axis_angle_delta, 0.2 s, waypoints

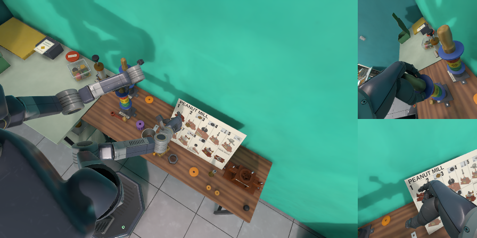R 561 -160 242, 48 60 -65, 78 -63 -1, 62, tips 15 -5 124, 15 99 126, 6 44 74, -10 40 66, -21 39 60. L 548 142 267, -1 0 -100, 16 -99 0, 43, tips 15 -18 124, 24 -76 125, 6 -76 125, -10 -41 66, -21 -39 59. Base. Camera 115 -370 1245, 41 14 -90, 50 -86 9

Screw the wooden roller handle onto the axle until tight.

right position: 0.0 0.0 0.0; gripper: 6.2; thumb: 0.0 0.0 0.0; index: 0.0 0.0 0.0; middle: 0.0 0.0 0.0; ring: 0.0 0.0 0.0; little: 0.0 0.0 0.0
left position: 0.0 0.0 -0.1; gripper: 4.4; thumb: 0.0 0.0 0.0; index: 0.0 0.0 0.0; middle: 0.0 0.0 0.0; ring: 0.0 0.0 0.0; little: 0.0 -0.1 -0.1
base: 0.0 0.0 0.0
